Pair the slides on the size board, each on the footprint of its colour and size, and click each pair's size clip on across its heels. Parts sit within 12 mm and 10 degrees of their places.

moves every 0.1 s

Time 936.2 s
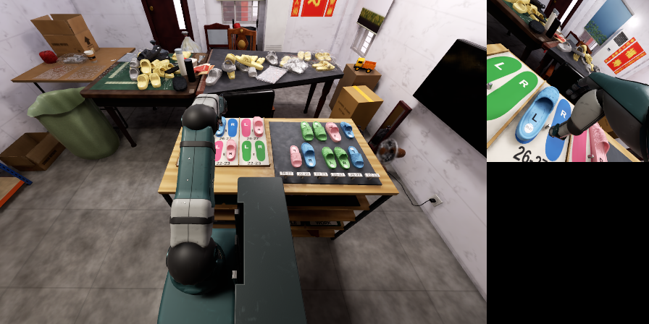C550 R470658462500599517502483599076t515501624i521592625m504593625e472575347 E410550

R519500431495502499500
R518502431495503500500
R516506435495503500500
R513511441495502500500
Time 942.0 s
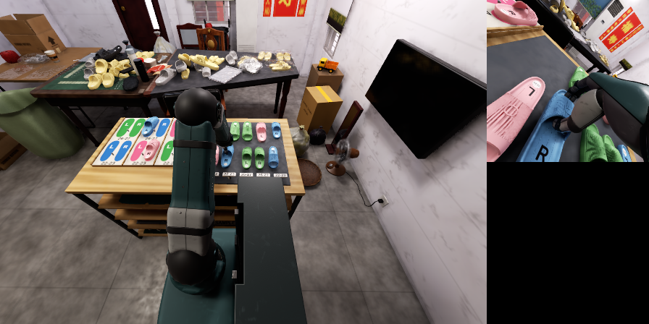C550 R479677422501600509507491599049t515515624i521578625m504580625e476558334 E410550

Rt500509500i500490500m500488500
Rt500498500i500501500m500500499
R500498499t501502499i499500499m500502499
R500495500t501508499i500497499m500501499
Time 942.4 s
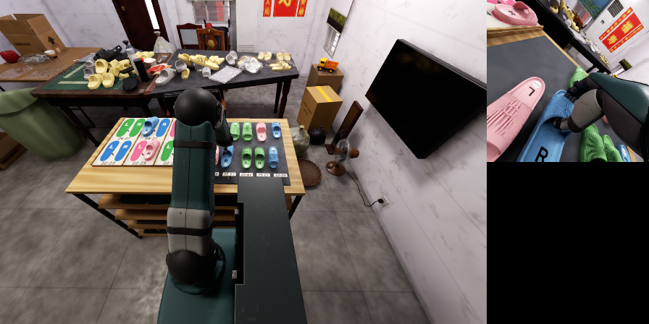C550 R479676422501600509507491599045t515517624i521576625m504577625e476557334 E410550

R499484505t501510498i500494499m500498499
R497473512t500508499
R494466526501499500500t500508499i500491499m500494499
R490464541502498500500i499490499
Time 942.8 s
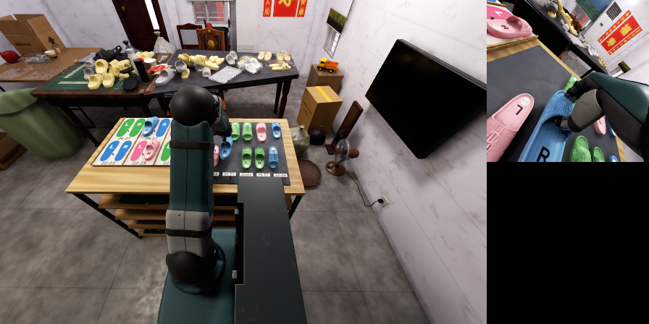C550 R477664430500600510506490599040t515521623i521575625m504576625e475555332 E410550

R486470554502498500500
R482477562503497501500
R479487566503497501500
R478496566503497501500
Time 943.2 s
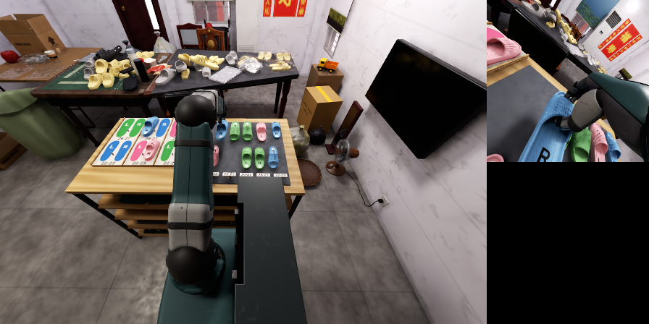C550 R469656457499599512502488599039t515521623i521574625m504575625e473565341 E410550

R478500562503497501500
R477501557504497501500
R480501546
R485501535503498500500
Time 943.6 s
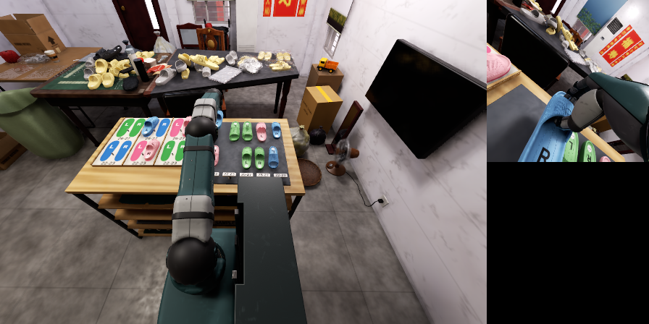C550 R460656479498599515499485599039t515521623i521574625m504575625e469591354 E410550

R491500521
R496500508
R499499502
hold
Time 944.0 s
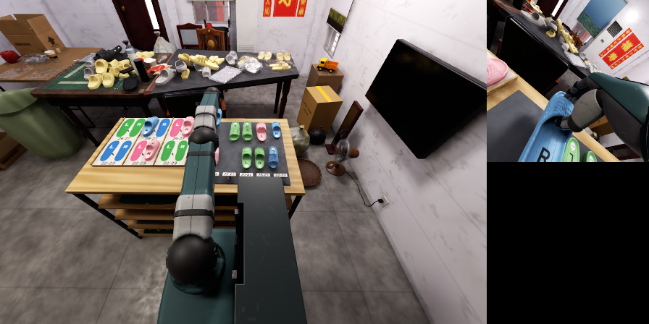C550 R459656483498599517498483599039t515521623i521574625m504575625e468603357 E410550

hold
hold
hold
R500500500t499507499 B504500500
B512500500
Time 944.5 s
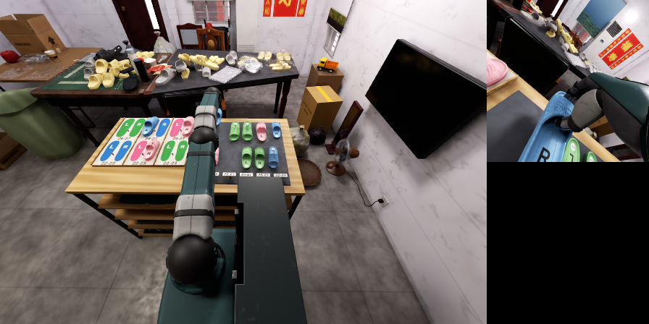C550 R458656483498598517498483598039t515521623i521574625m504575625e468603357 E410550

B523500500
B534500500
B543500500
B550500499
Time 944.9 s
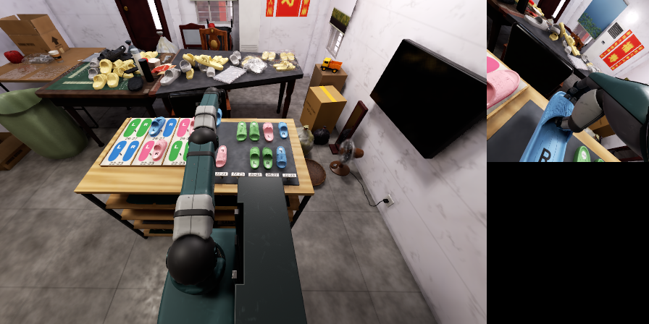C550 R458656483498598517498483598039t514520623i521574625m504575625e468603357 E410550

B557500499
B562500499
B567500500
B568500500
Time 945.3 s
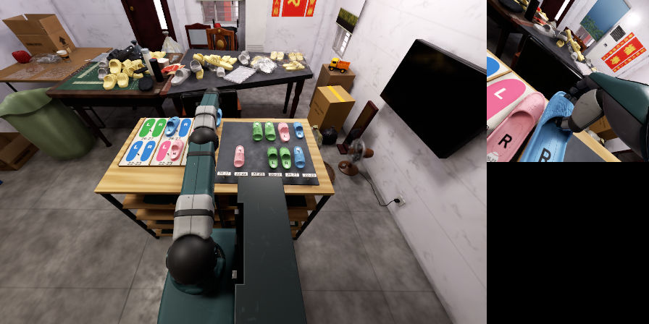C550 R459656483498599517498483598039t514520623i521574625m504575625e468603357 E410550

B569500499
B567500499
B564500499
B559500500
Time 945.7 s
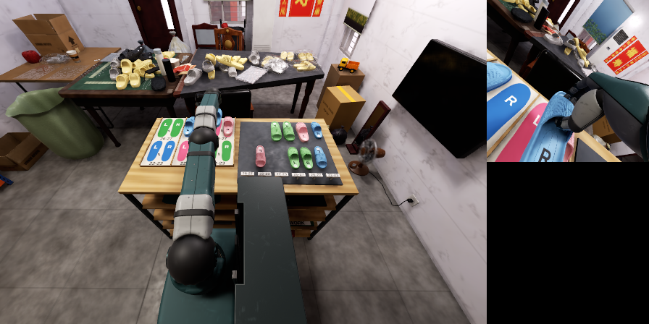C550 R459656483498599517498483598039t514520623i521574625m504575625e468603357 E410550

B553500500
B546500500
B537500500
B528500500
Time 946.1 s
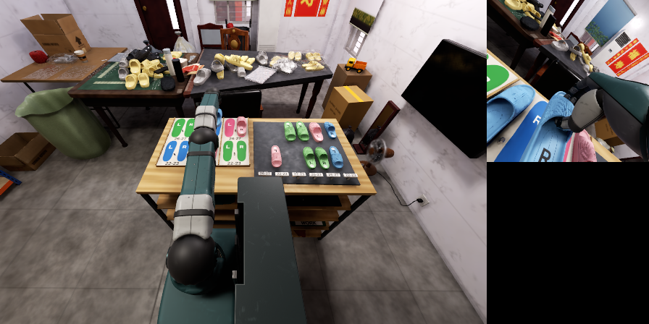C550 R459656483498599517498483598039t514520623i521574625m504575625e469603357 E410550

B517500500
Rt501507500i501492499 B507500499
hold
hold
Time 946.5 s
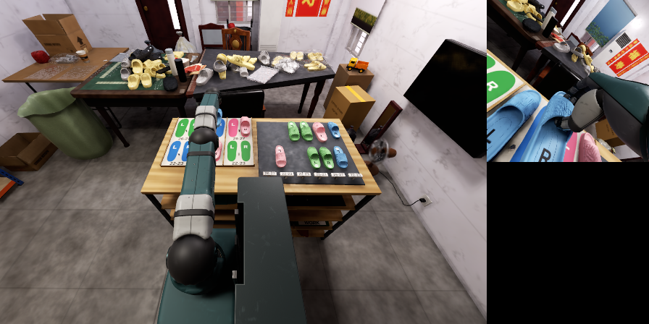C550 R459656483498599517498483598040t514520624i522574625m504575625e468603357 E410550

hold
hold
R502501501
R504504502501501501500
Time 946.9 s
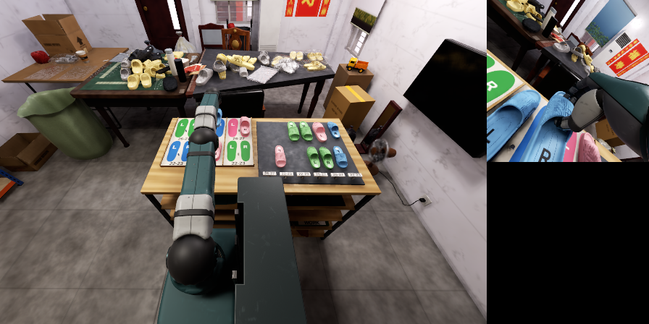C550 R459656483498598517498483598040t514520624i522574626m504575625e468604357 E410550

R505510503502502502500
R505514503502503502500
R504519502
R502521501501501501500t502508499i499492498
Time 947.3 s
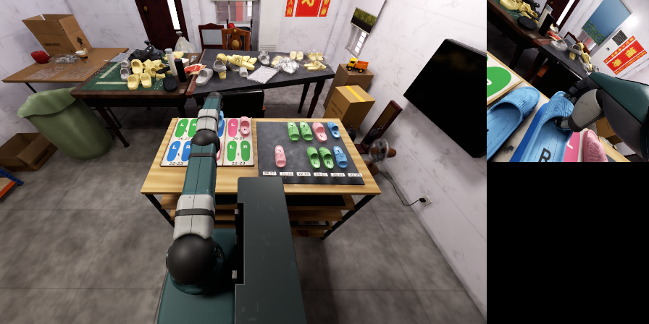C550 R461662484496598519501481598040t514520624i522574626m504575625e469607358 E410550

R501523500
R500521500
R500518500
R500513500
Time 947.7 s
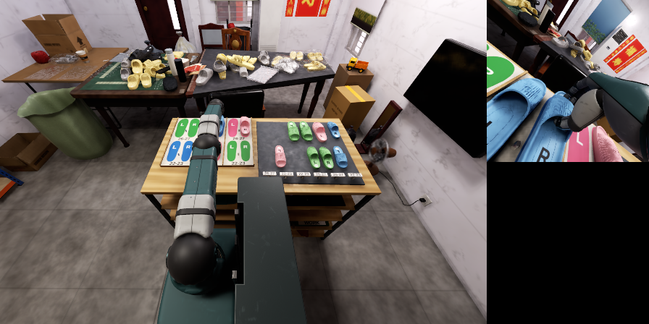C550 R461671484496598520502480598040t516520624i521574625m504575625e469612358 E410550

R500508500
hold
R500500500
hold
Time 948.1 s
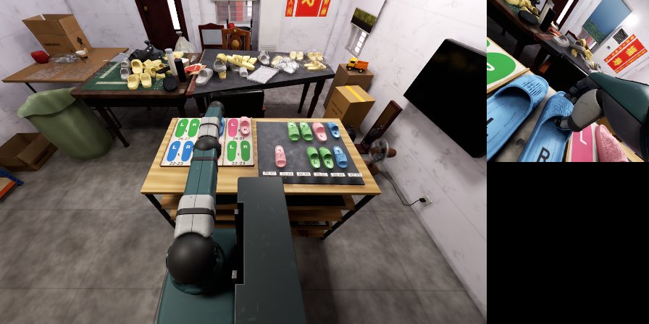C550 R461674484496598520502480598040t516520624i521574625m504575625e469614358 E410550

hold
Rt500506499i500494499m500497499
R500499500t500502500i500498500m500499500
R500498500t500499500i500501500m500501500
Rt500497500i500503500m500503500
R500499499t500495500i500505500m500505500
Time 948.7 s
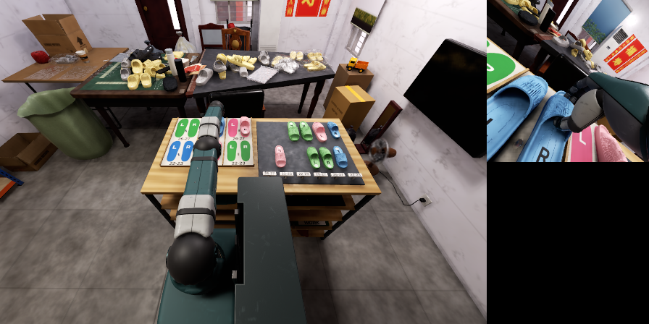C550 R461673484496598520502480598045t516517624i521577625m504577625e469614358 E410550

R500498499t500482501i500518500m500517500
R500491500t500484501i500516500m500514500
R500483500i500510500
R501474497
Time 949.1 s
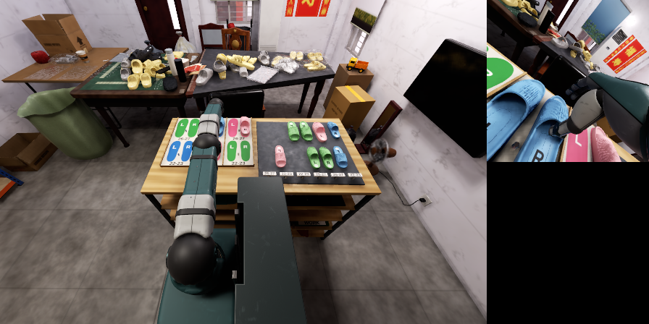C550 R461668484496598520502480598076t515502625i521593626m504592625e469611358 E410550

R503468492498500499500
R507469479495500499500
R511477466491500498500
R514491457489499498500
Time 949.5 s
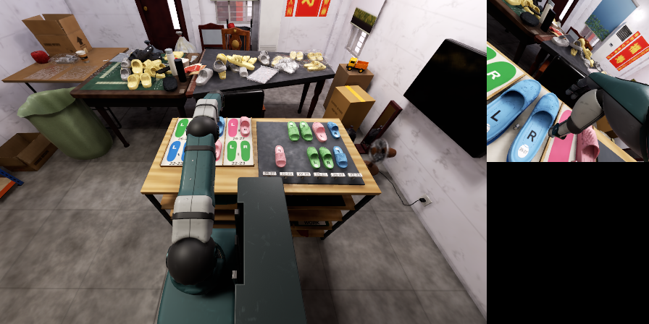C550 R465657474498599512501488599077t515501625i521593626m504592625e470590354 E410550

R514506455489499497500
R511514464491499498500
R508515475493500499500
R504510487
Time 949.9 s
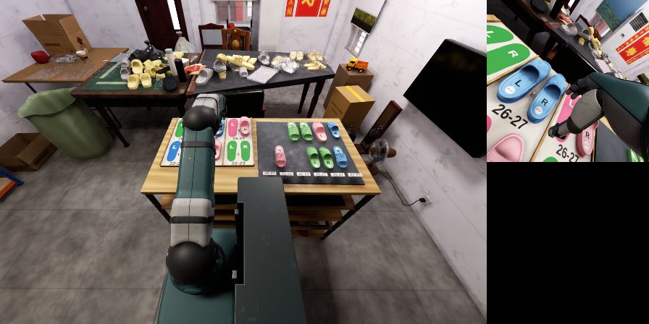C550 R469662459500600501500499600077t515501625i521592626m504592625e472577348 E410550

hold
hold
R500501500
hold
hold
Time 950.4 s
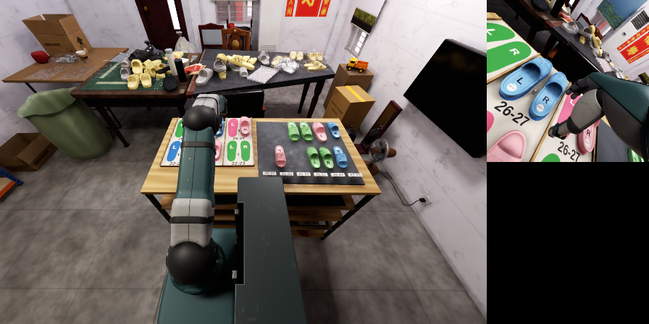C550 R469663459500600500500500600077t515501625i521592626m504592625e472577348 E410550

B498500500
B492500500
B482500500
B472500499
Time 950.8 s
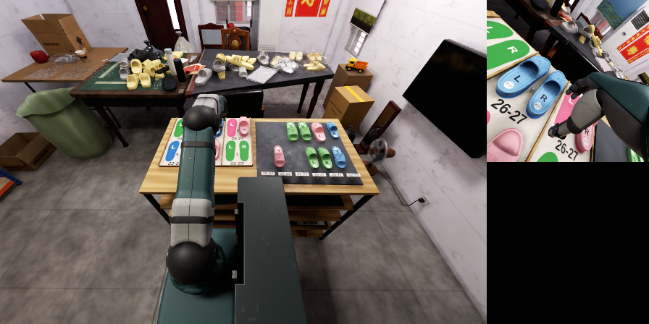C550 R469663459500600500500500600077t515501625i521592626m504592625e473577348 E410550

B464500499
B456500499
B449500500
B442500500
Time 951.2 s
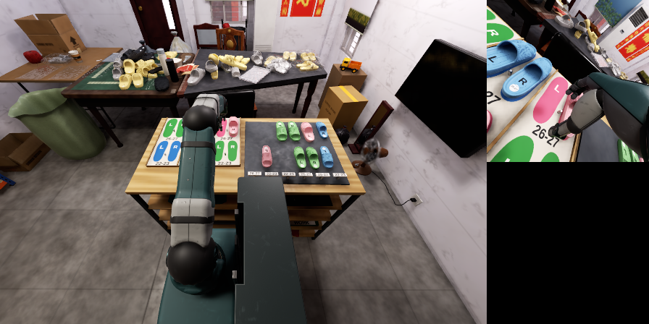C550 R469663459500600500500500600077t515501625i521592626m504592625e473577348 E410550

B437500499
B433500499
B431500499
B430500499
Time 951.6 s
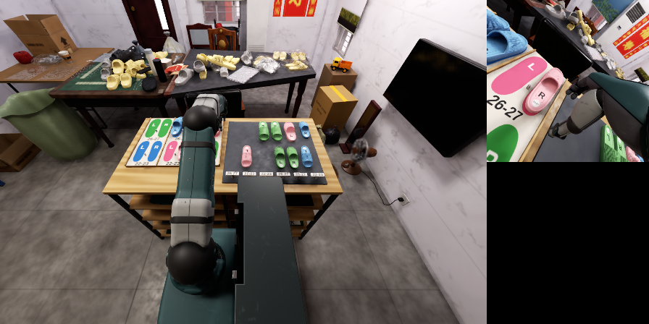C550 R469663459500600500500500600077t515501625i521592626m504592625e472577348 E410550

B430500499
B431500500
B434500500
B438500499
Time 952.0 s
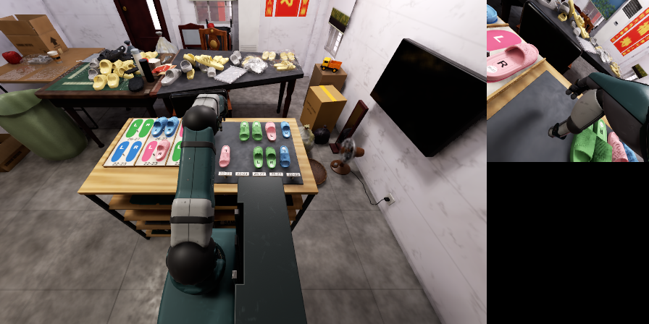C550 R469663459500600500500500600077t515501625i521592626m504592625e472577348 E410550

B443500499
B449500499
B457500500
B465500500
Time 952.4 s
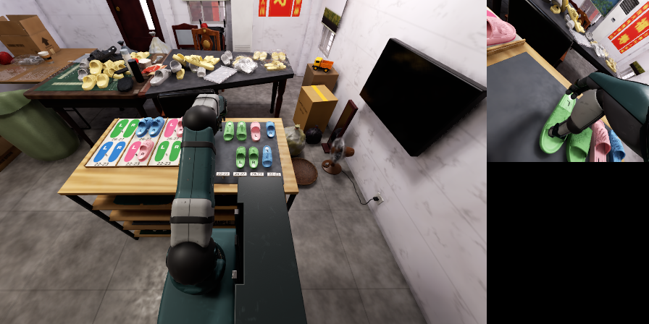C550 R469663459500600500500500600077t515501625i521592626m504592625e471577348 E410550

B474500500
B483500499
B492500500
hold
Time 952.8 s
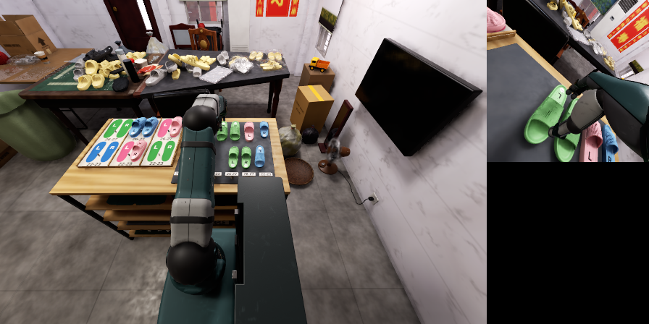C550 R469663459500600500500500600077t515501625i521592626m504592625e472577348 E410550

hold
hold
hold
hold
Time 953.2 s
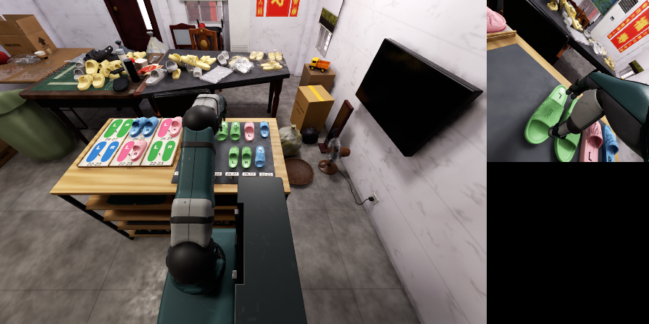C550 R469663459500600500500500600077t515501625i521592626m504592625e472577348 E410550

hold
R499504500
R498509499
R497515499500499500500
R498519500
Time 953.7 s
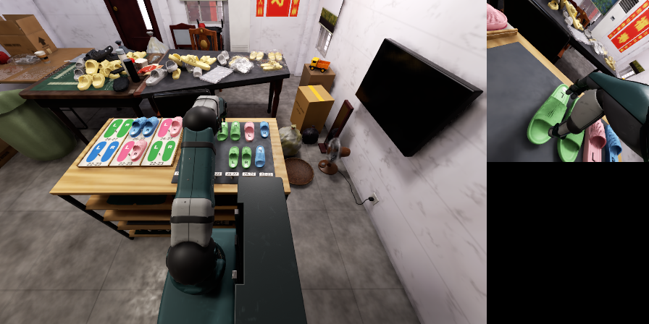C550 R468666459500600500500500600077t515501625i521592626m504592625e472578349 E410550

R499522500
R500522500
R500518499
R500511500
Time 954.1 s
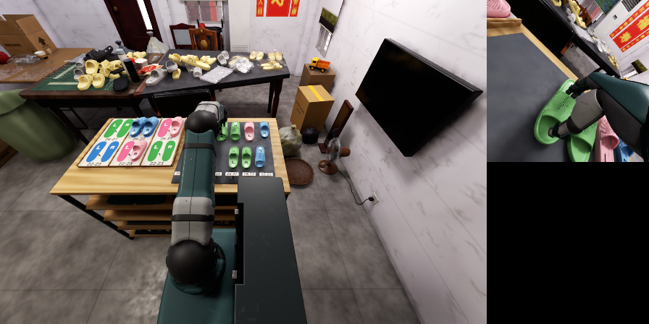C550 R468675459500600500500500600077t515501625i521592626m504592625e472583351 E410550

R500505500
hold
hold
hold
R500501500t500510500i500490500m500488500
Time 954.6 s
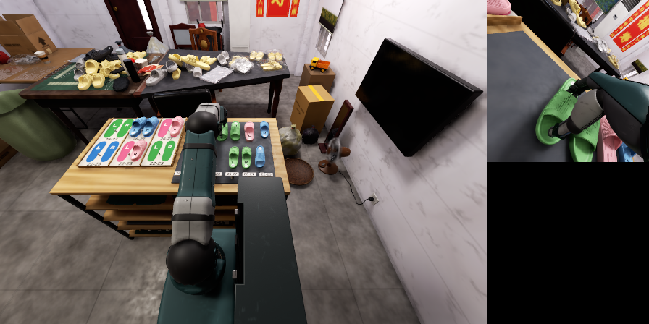C550 R468677459500600500500500600077t515501625i521592626m504592625e472583351 E410550

hold
Rt500510500i500490500m500488500
Rt500509500i500490500m500488500
Rt500509500i500489500m500489500
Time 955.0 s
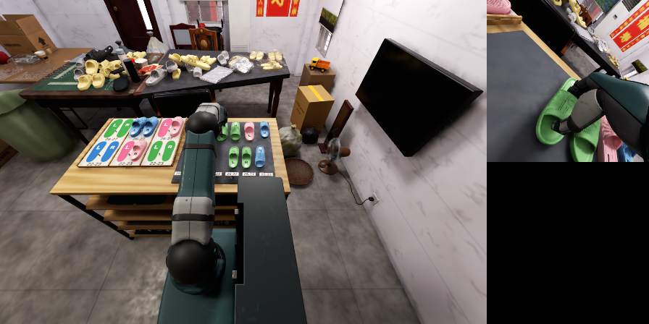C550 R468677459500600500500500600052t516512625i521580626m504578625e472584352 E410550

Rt500509500i500489500m500495500
R500498500t500501500i500497500m500496500
R500494498t500502499i499497499m500500499
R500484492t501507498i499495498m500498499
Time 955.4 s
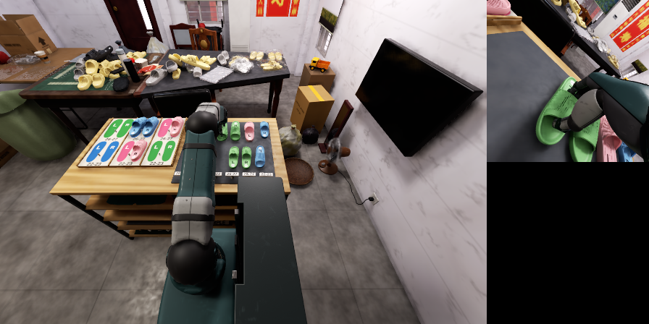C550 R468676459500600500500500600043t515515625i521574626m504570625e472583351 E410550

R500474483t501512498i499493498m500498499
R500465467499500500500i500494499
R500464451t501512498i500492499m500496499
R501470438m500497500
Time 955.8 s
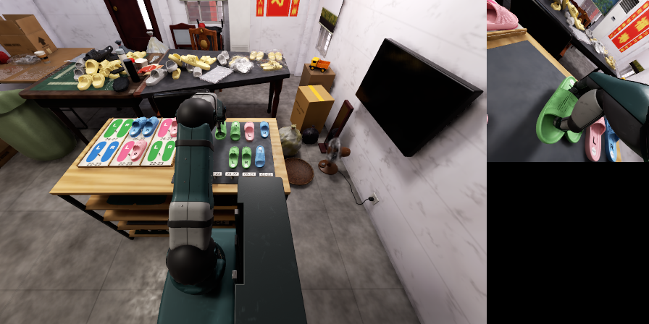C550 R468663445500600500500500600038t515517624i521572625m504569624e472565341 E410550

R501480432t501511499
R501492434498500500500
R500501441
R500507457498500500500
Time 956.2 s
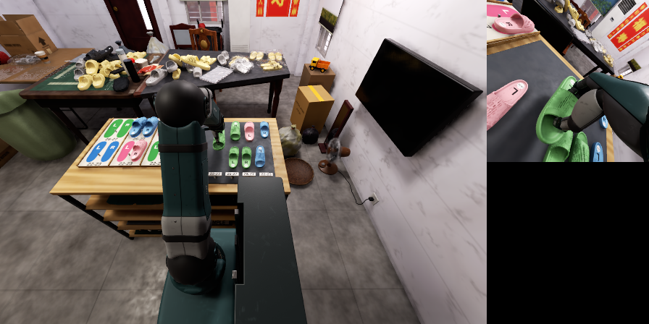C550 R469658418500600499500501600038t515517624i521572625m504568625e472548323 E410550

R500508474
R500505488t501510499i500494500m500499500
R500502496t501508499i500495500
R500500499499500500500
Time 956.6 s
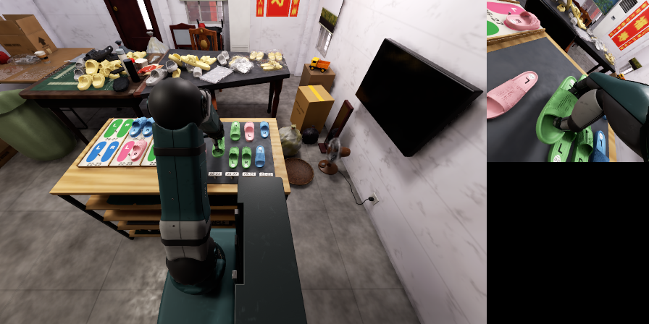C550 R469660411500600498500502600039t515517624i521572625m504568625e472546320 E410550

hold
hold
B501500500
B509500500
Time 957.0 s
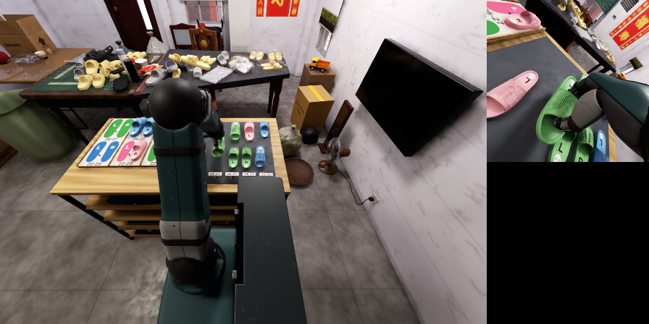C550 R469661411500600498500502600039t515517624i521573625m504568625e472546320 E410550

B522500500
B531500500
B529500501
B516500501
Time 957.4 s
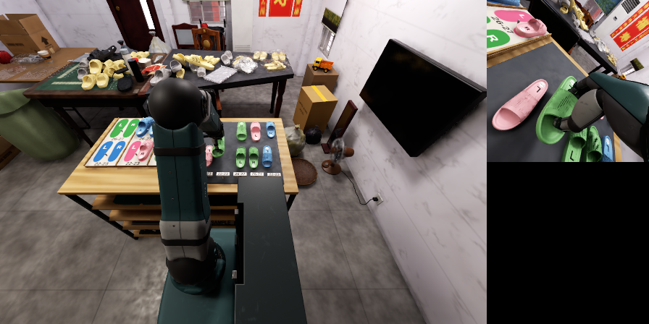C550 R469661411501600498500502600039t515517624i521573625m504568625e473546320 E410550

hold
hold
hold
hold
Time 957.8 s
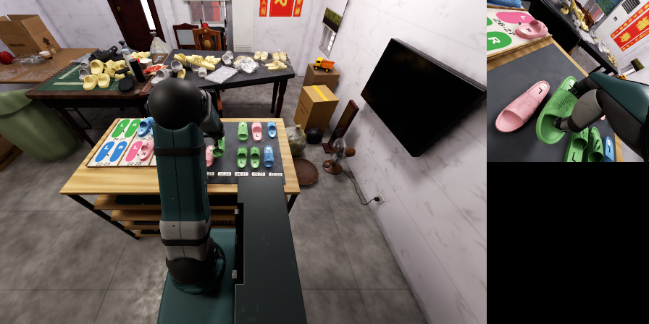C550 R469661411500600498500502600039t515517624i521573625m504568625e472546320 E410550

hold
hold
R503500500
R508500500501501499500
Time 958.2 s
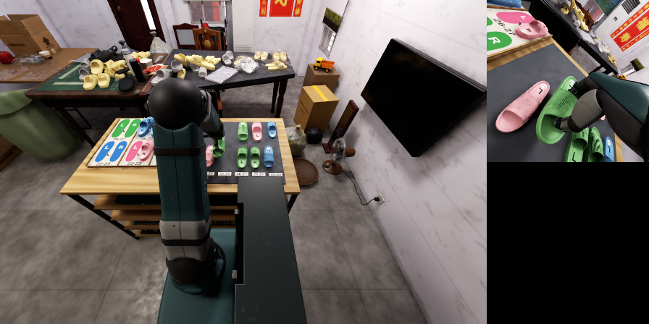C550 R469661411501600498500502600039t515517624i521573625m504568625e472546320 E410550

R514500500
R518500500501502499500
R519504500501502498500
R519510500501502498500
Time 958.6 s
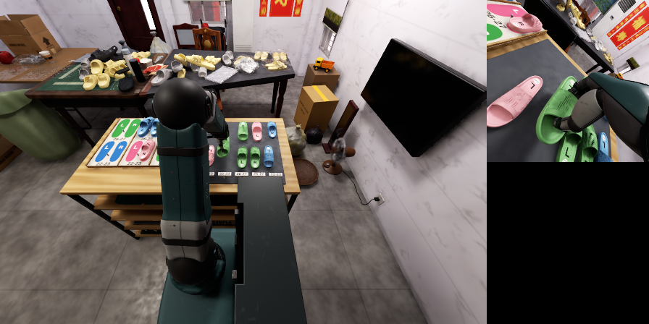C550 R476661411502600499502501600039t515517624i521573625m504568625e474546320 E410550

R516515500
R511519500501501499500
R506521500
R503522500
